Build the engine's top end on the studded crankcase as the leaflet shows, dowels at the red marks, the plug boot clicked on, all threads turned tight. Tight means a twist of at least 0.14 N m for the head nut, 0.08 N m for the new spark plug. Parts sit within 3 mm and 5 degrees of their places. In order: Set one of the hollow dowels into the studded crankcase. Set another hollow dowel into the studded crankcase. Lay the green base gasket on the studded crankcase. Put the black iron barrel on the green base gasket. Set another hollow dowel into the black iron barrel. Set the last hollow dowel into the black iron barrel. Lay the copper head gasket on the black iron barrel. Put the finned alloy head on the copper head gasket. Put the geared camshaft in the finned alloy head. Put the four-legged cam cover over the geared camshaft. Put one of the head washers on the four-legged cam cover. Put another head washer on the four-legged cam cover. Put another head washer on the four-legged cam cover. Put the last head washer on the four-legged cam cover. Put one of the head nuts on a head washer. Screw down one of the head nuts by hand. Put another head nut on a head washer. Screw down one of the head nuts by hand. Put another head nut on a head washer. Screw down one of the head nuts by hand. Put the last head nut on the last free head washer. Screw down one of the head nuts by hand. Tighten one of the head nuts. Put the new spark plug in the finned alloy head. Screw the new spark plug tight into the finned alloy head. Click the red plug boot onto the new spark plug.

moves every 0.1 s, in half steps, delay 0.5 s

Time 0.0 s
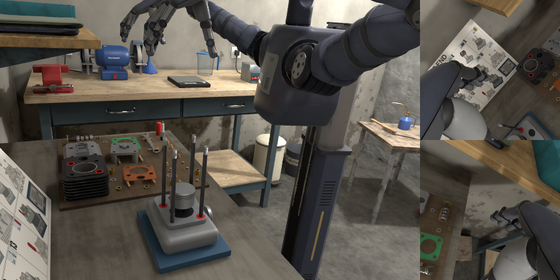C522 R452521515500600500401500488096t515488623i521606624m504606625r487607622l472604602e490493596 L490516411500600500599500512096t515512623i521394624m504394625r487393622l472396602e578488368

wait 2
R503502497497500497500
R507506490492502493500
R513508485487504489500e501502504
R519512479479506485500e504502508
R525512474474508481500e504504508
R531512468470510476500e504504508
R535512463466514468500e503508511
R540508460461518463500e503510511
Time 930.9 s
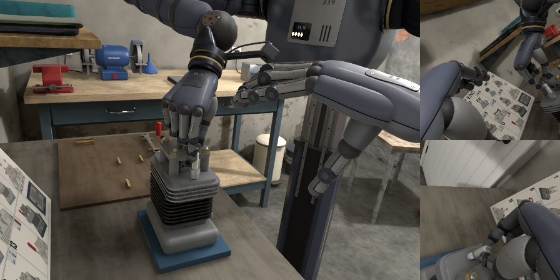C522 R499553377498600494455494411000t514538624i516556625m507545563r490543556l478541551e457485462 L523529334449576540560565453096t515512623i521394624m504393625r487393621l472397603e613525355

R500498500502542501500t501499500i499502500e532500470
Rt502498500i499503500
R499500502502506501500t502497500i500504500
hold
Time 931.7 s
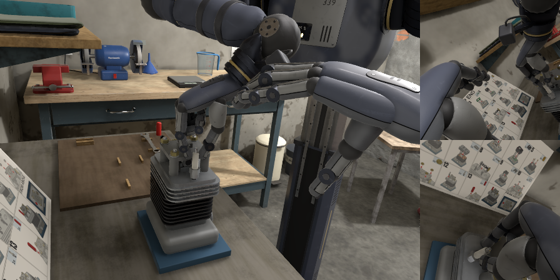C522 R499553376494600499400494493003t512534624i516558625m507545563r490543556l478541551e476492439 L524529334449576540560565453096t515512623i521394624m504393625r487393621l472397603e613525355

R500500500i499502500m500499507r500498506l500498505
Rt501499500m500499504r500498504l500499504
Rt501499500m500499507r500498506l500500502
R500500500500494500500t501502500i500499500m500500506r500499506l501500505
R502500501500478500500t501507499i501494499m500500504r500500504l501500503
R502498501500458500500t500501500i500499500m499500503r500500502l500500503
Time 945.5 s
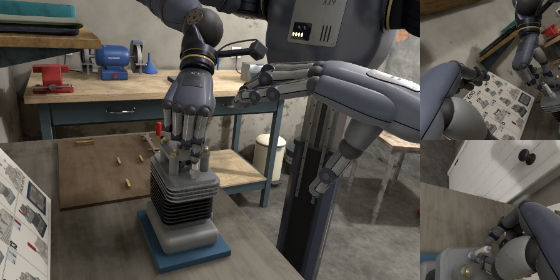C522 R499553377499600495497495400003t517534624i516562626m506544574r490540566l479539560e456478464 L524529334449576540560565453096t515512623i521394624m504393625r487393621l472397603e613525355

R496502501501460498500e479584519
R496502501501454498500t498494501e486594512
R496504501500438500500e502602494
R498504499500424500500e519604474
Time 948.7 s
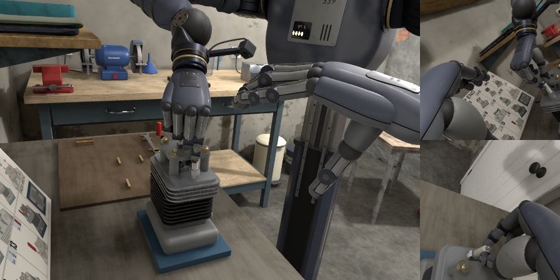C522 R499553377500600494499494400000t514538624i516557625m507546563r490543556l478542551e455480467 L523529333449576540560565453096t515512623i521394624m504393625r487393621l472397603e613525355

R503498497501600503500e564526428
R503498499501582503500t502507498i501494498
R501500498501558503500t500501500i500501500
R500500500500534500500t501499500i500502500
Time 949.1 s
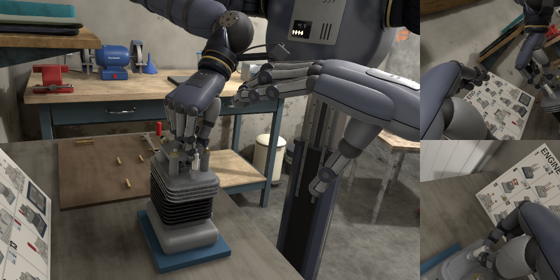C522 R499553377498600495442495419000t515537624i516556625m507545563r490543556l478542551e460484456 L523529334449576540560565453096t515512623i521394624m504393625r487393621l472397603e613524355

R500500500500516500500t502498500i500503500
Rt502497500i500504500
Rt501497499
hold
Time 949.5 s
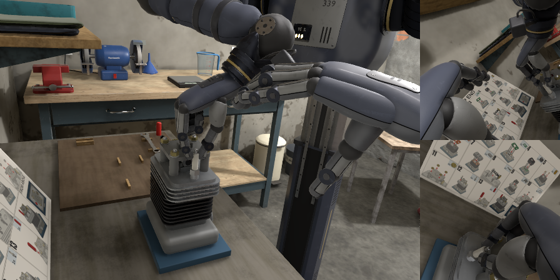C522 R499553377494600499403494477000t514536624i516556625m507545563r490543556l478542551e473490441 L524529334449576540560565453096t515512623i521394624m504393625r487393621l472397603e613526355

Rt500498500m500499503r500498502l501499502
Ri499501500r500499504l500499503
Ri499501500m500499507r500498507l501498506
Rm500499504l500499504
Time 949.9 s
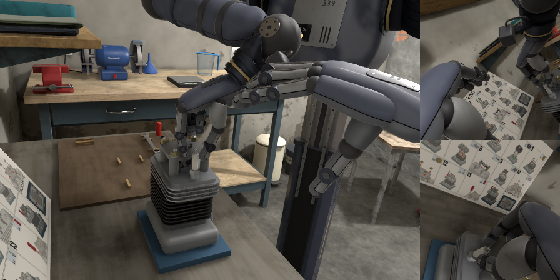C522 R499553377494600500400494493005t515533625i516560625m507545563r490543556l478542551e476492439 L524529334449576540560565453096t515512623i521394624m504393625r487393621l472397603e613525355

Rr500500504
Rt500501500m499500506r500499504l501500504
R500498500500490500500i500499500m499500502r500500502l501500502
R499498502500474500500m500500502r500500502l501500502
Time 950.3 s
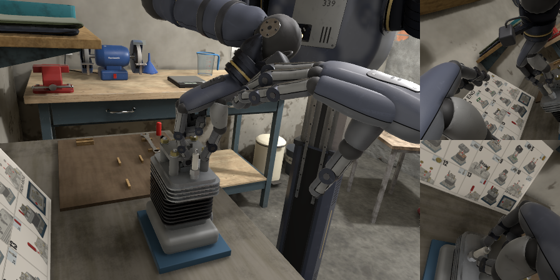C522 R499553377494600500400494493007t515531624i516562625m507544565r490542558l478540553e476492439 L524529334449576540560565453096t515512623i521394624m504393625r487393621l472397603e613526355

R499500502498450499500m500500502r500500501e468480528
R499500502498424499500
R499500502500406500500e440470563
R499500504500396500500
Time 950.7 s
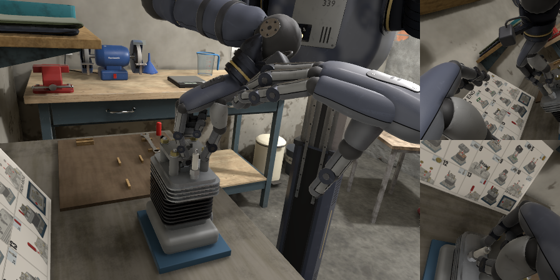C522 R499553376494600500400494492007t515531624i515563625m506543572r490541565l478539558e476492439 L524529333449576540560565453096t515512623i521394624m504393625r487393621l472397603e613526355

R497498501501392498500e437478587
R497498501499390497500e449476583
R497500501499400497500
R497500501498418499500e481474540
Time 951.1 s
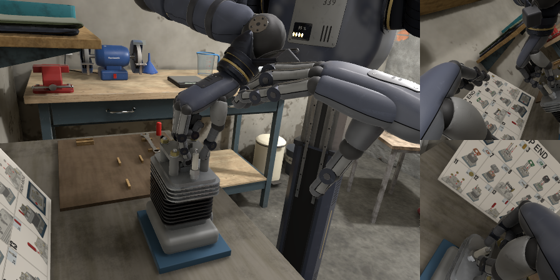C522 R499553376494600497409494458006t515531624i515562625m506543574r490541566l479539559e469488445 L524529333449576540560565453096t515512623i521394624m504393625r487393621l472397603e613525355

R497502501500430500500e493456521
R497502501501438498500t498497501
R496500499499446497500t497495501
R494500498498452499500
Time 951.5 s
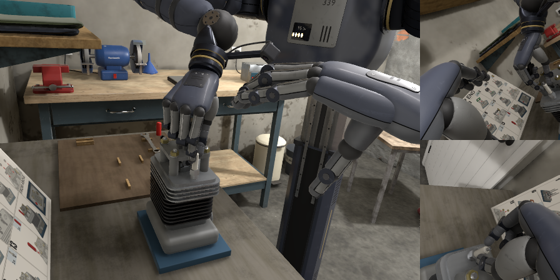C522 R499553376498600495476495403004t516533624i515562625m506543574r490540566l479539559e457483461 L524529334449576540560565453096t515512623i521394624m504393625r487393621l472397603e613525355

R496502499500454500500t497494501e492544506
R498502499501454498500e485582514
R497502501501448498500t498494501e494596506 Le500498500
R496504501500434500500e507600490
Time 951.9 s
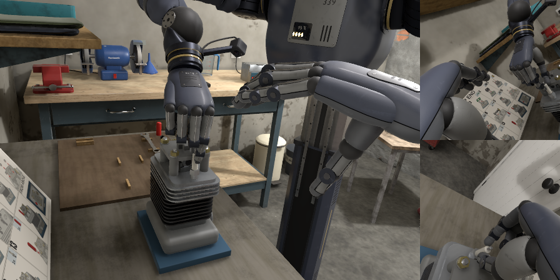C522 R499553377501600495522495403002t516535624i515562625m506543574r490540566l479539559e455475467 L524529334449576540560565453096t515512623i521394624m504393625r487393621l472397603e613525355

R498504499502422501500e525596468
R499504497503410499500t499496501
R501504496501398498500t500498501
R503504497501396498500
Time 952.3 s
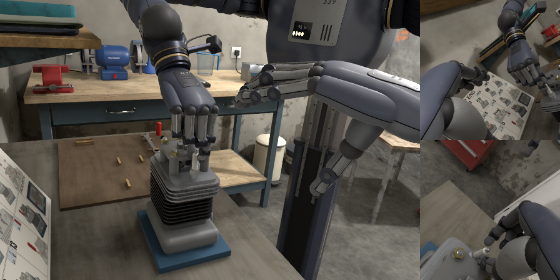C522 R499552376503600495555494416004t514533624i515562625m506543574r490540566l479539559e454482468 L524529334449576540560565453096t515512623i521394624m504393625r487393621l472397603e613525355

R504506499503400499500t499501500i500499500e580486399
R504500499502420501500t500508499i500495500
R504496499500446500500t501509499
R503496503502480501500t501503499i500498500
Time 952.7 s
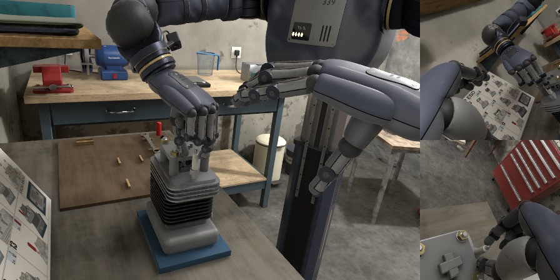C522 R499552376505600497591495459008t514530625i515562625m506543574r490540566l479539559e459500461 L523529334449576540560565453096t515512623i521394624m504393625r487393621l472397603e613525355

R499498504501516503500t501507498i501494498m500500499r500500499
R497500501499550502500t502514495i502488495m500500497r500500497l500500498e452504548
R496500501500578500500t502520493i503483493
R495500503500596500500t503518494i503483493m500500497r500500497l501500497e424498589
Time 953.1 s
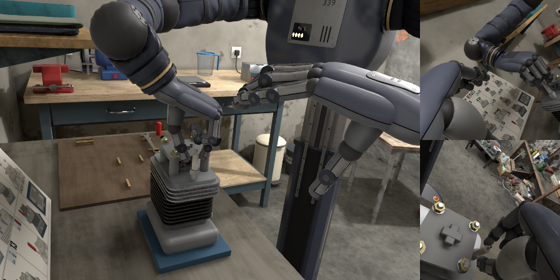C522 R499553376506600501595494532003t514533625i516559626m506543574r490540566l479539559e473499442 L524529333449576540560565453096t515512623i521394624m504393625r487393621l472397603e613525355

R497500503500606500500m500500497r500500497
R497498503498602499500t504516494m500500497l501501498
R499498504498592499500m500500497r500500497l500500498e458450567
R499500502499584497500e474404536 Le500500500
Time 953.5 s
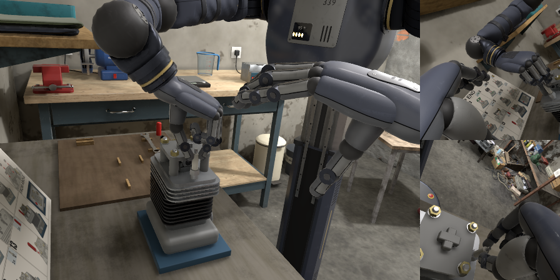C522 R499553376505600501599495513000t514537624i516556625m506544572r490540564l479539558e471499444 L524529333449576540560565453096t515512623i521394624m504393625r487393621l472397603e613525355

R499500502499568497500m500500497r500501497l500500498e493392510
R499498504500552500500
R499498502500544500500i503484493m500500497r500501498l500501498
R499500502500544500500e511450491
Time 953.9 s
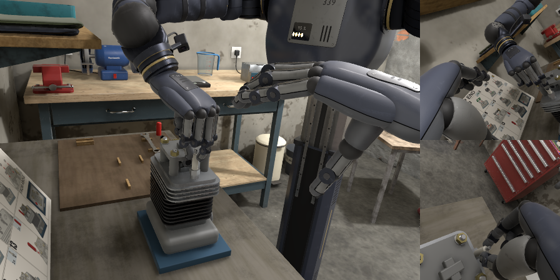C522 R499553376504600497586495450000t513538624i516557625m506544569r490540561l479540556e457498463 L524529334449576540560565453096t515512623i521394624m504393625r487393621l472397603e613525355

R501500504500544500500t504513496i502487495m500501497r500501498l500501498
R501500504500550500500t504506499i501493498
R501500503500558500500t504507498i501491497r500501499l500501499
R501500503500562500500t504509497i502488496r500501499
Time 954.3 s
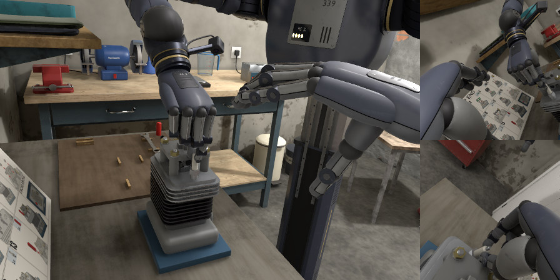C522 R499553376503600495550494414000t513538624i516557625m506544566r490541558l479540553e455478467 L524529334449576540560565453096t515512623i521394624m504393625r487393621l472397603e613526355

R501500503500570500500t504512495i503485494e510526474
R502500501500588500500t504514495i503483494
R503498499500604500500t503515494i503482492e541522429
R504498499502612501500i502483493
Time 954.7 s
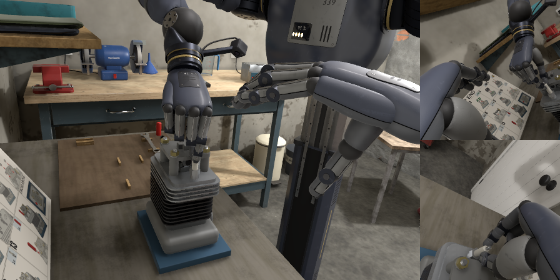C522 R499553377501600494513494401000t514537624i516558625m506545563r490542556l478541551e456472466 L524529333449576540560565453096t515512623i521394624m504393625r487393621l472397603e613525355

R504500499501610503500t504517494e564524415
R502498501501602503500i503485494
R502498501502588501500t503511497i502491497
R500498500502566501500t501502499i500498499e545518457
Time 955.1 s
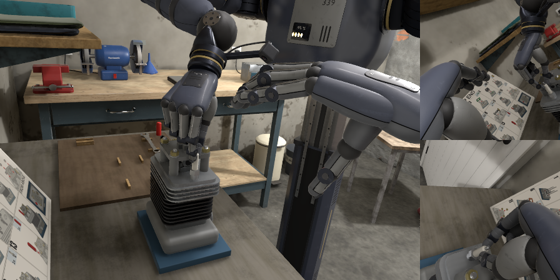C522 R499553377498600494456494410000t515537624i517556625m506545563r490543556l478542551e458478461 L523529334449576540560565453096t515512623i521394624m504393625r487393621l472397603e613525355

R500498500502542501500t500499500i499501500
R500500500502520501500t501498500i499502500
Rt501498500i499504500
R499500502
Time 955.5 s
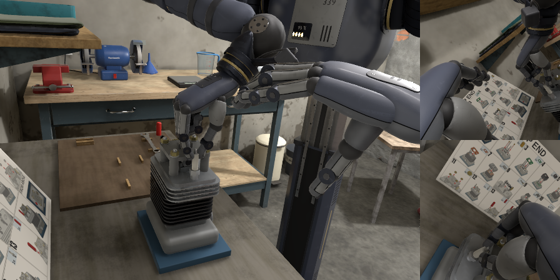C522 R499553377495600497409494460000t514537624i516556625m506545562r490543556l478542551e470484444 L524529334449576540560565453096t515512623i521394624m504393625r487393621l472397603e613525355

Rt501499500i500502500
Rt501499500i500502500m500500502r500499502l500499501
Rt501499500m500499507r500498506l501498505
Rt501499500i499502500m500499505r500499504l501499504
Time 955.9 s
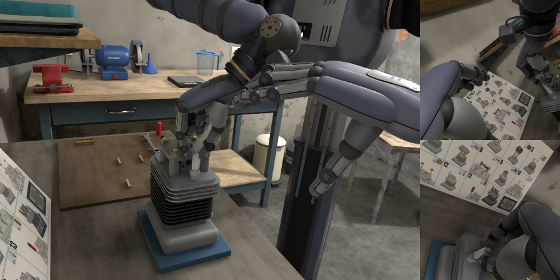C522 R499553376494600499400494493002t512534624i516557625m506545562r490543556l478542551e476487438 L524529333449576540560565453096t515512623i521394624m504393625r487393621l472397603e613525355

Rt501499500m500497505r500498504l501498504
Rm500498504r500499505l500499504
Rl500499504
R500500500500494500500t500501500m500502504r500500504l500500503
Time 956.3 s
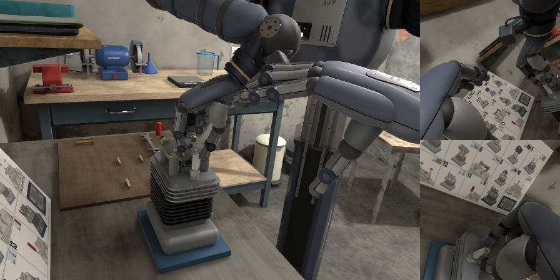C522 R499553377494600499400494493005t514532624i516560625m506545563r490542556l478542551e477487438 L524529334449576540560565453096t515512623i521394624m504393625r487393621l472397603e613525355

R502500501500480500500t501507499i501495499m500502502r500501501l501500501
R502500501500458500500t500501500i500499500m500502502r500500501
R499500502500432500500t501507498i501493498m499500500r500500499l500500499e458472539
R497498503500412500500t500497501i500502501m500500501r500500501l500500501
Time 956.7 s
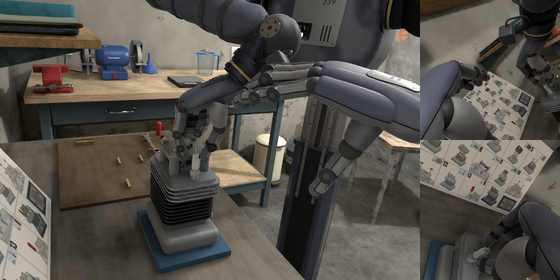C522 R499553377494600499400494493006t515531624i515562625m507542571r490540563l478539557e477487438 L524529334449576540560565453096t515512623i521394624m504393625r487393621l472397603e613525355

R497498503500398500500m500500501l500500501
R497498501501392498500t499496501i499504501e436476585
R499500502501390498500t499498500i499501500
R499498502498396499500e459480571
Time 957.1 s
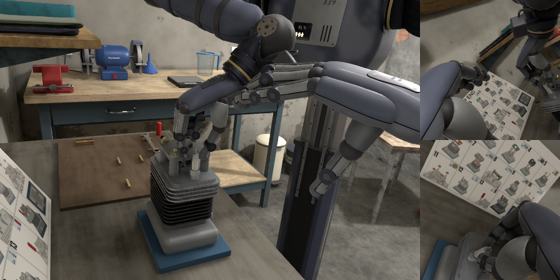C522 R499553376494600498405494470002t515534624i516560625m507544573r490540566l479539559e474486440 L524529333449576540560565453096t515512623i521394624m504393625r487393621l472397603e613525355

R497500501499412497500
R497502501501428498500e492464525
R497502501501436498500e510444501
R496500499499446497500t497495501
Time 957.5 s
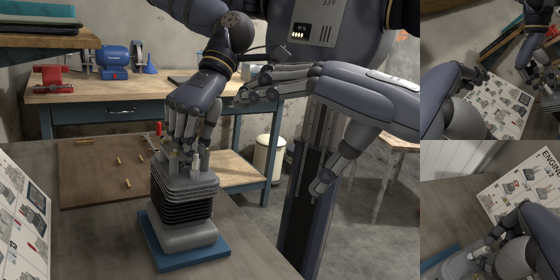C522 R499553376497600496452495412005t516532625i516562625m506544574r490540566l479539560e462480455 L523529334449576540560565453096t515512623i521394624m504393625r487393621l472397603e613525355

R495500496498456499500e502490501
R496500499498462499500t497494501
R496502501501462498500t498494501e480564517
R496502501501460498500e480584517
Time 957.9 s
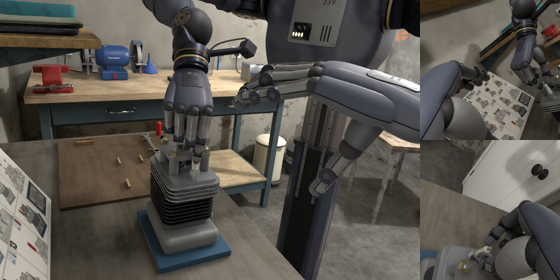C522 R499553377500600495507495400003t517535624i515562625m507544574r490540566l479539560e456474465 L524529334449576540560565453096t515512623i521394624m504393625r487393621l472397603e613525355

R497502501500456500500e486592510
R497502501500440500500t498494502e501602498
R498504499503426499500e519602474
R498506499503412499500
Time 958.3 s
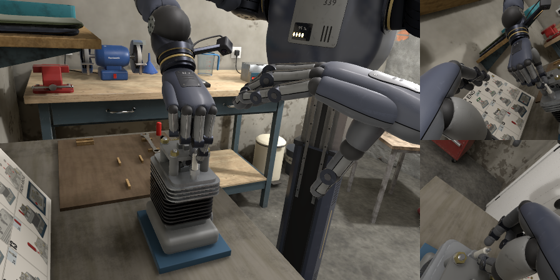C522 R499553376502600494541494409004t515534624i515562625m507544574r490540566l479539560e457471465 L524529333449576540560565453096t515512623i521394624m504393625r487393621l472397603e613525355

R501506498501400498500
R501506496501396498500t499498500
R503506497501398498500
R505504497503416499500t500508499i500496500
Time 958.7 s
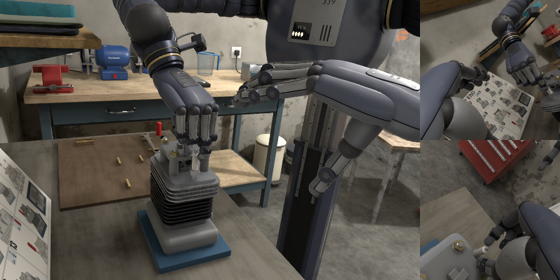C522 R499552376503600495571494430008t514530624i515562625m507544574r490540566l479539560e454490467 L524529334449576540560565453096t515512623i521394624m504393625r487393621l472397603e613525355

R506498500502440501500t501508499e561486439
R503496503t501507499i501496500
R499496504501508503500t501503499r500500499
R497500503502544501500t501509497i501492497m500500498r500500498l500501498
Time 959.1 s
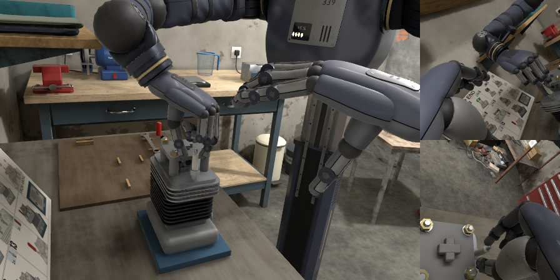C522 R499553376506600499600494502009t514529625i515562625m507544574r490540566l479539560e465500452 L523529334449576540560565453096t515512623i521394624m504393625r487393621l472397603e613525355

R497500501500574500500t502514495i502487495m500500497r500500497l501500497e432506569
R497500503500592500500t502515495i502486495m500500497r500500497l501500497
R497498503500604500500t503516495i503485494m500500497r500500497l501500497
R497498503498604499500t504516494i503484493m500500497r500500497e438484592
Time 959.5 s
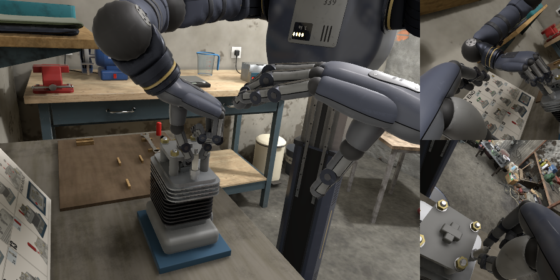C522 R500553376506600502593494536001t514535625i516558625m507544574r490540566l479539560e476498439 L524529333449576540560565453096t515512623i521394624m504393625r487393621l472397603e613525355

R499498502498594499500i503483493m500500497r500500497l500500498e453450571
R499498502498586499500m500500497r500500497l500500498e470412543
R499498502498572499500e487400521
R499498502498556499500m500500497r499501497l500501498e501412504
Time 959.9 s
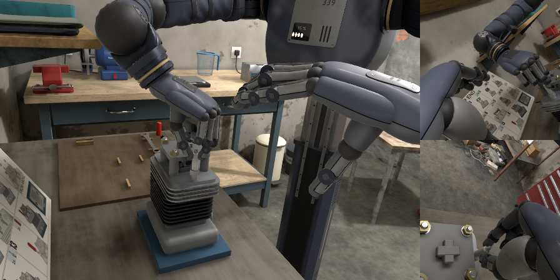C522 R499553376505600500598495480000t513538623i516557625m507544571r491540563l479539557e464500452 L523529334449576540560565453096t515512623i521394624m504393625r487393621l472397603e613525355

R499498502500548500500
R499498502501546498500t505513495i502485494m500500497l500501498e511446491
R501500503500546500500t505514495r500501499
R501500503500550500500t504512496i501486495m500501498r500501499l500501499
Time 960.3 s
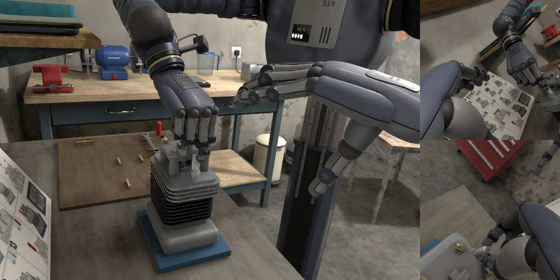C522 R499553376503600496564495423000t513538623i517557625m507544568r491540560l479539554e454489467 L523529334449576540560565453096t515512623i521394624m504393625r487393621l472397603e613526355

R501498503500558500500t504514495i501484493r500501499
R501498503500562500500t505515495r500501499
R499500502500570500500r500501499
R501498503499590502500r500501499e523522453
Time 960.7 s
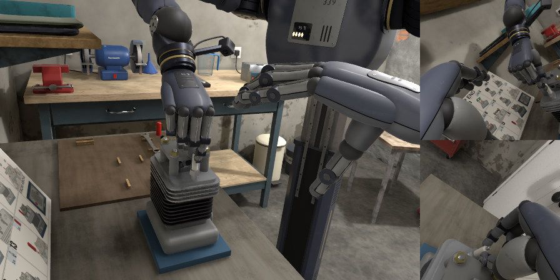C522 R499553376502600495532495406000t514538623i517557625m507544564r490541557l479540552e456474466 L524529333449576540560565453096t515512623i521394624m504393625r487393621l472397603e613525355

R502498501499606502500
R503498499500610500500e555518417
R502498501502608501500
R500498500501602503500
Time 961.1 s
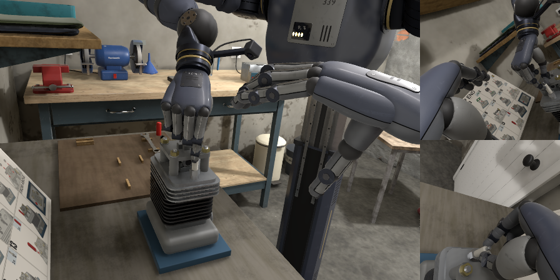C522 R499553377500600495490495401000t514538624i516557625m507545563r490542556l478541551e456477465 L523529333449576540560565453096t515512623i521394624m504393625r487393621l472397603e613525355

R500498500501588503500t502510497i501491497e559524439
R500498500502566501500t500502500i500499500
R500498500502542501500t501499500i500502500
R497500501502520501500t501498500i500503500
